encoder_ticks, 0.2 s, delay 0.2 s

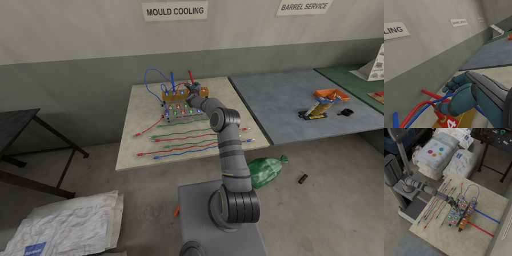R joints 7 61 25 63 45 -37 22, 788 29 165, 89 35 -28, 37 -93 1, 23, tips 15 21 105, 20 56 105, 6 57 105. Torso joints 558. Base. Head -9 52. Camera 13 146 674, 62 -9 -78, -15 -99 0
2127,2743,2329,2766,2566,1632,2303,23,15,21,105,20,56,105,6,57,105,558,0,0,2048,1951,2634

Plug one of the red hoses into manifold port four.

2100,2756,2335,2768,2560,1544,2355,23,13,22,105,20,56,105,6,57,105,558,0,0,2048,1951,2634
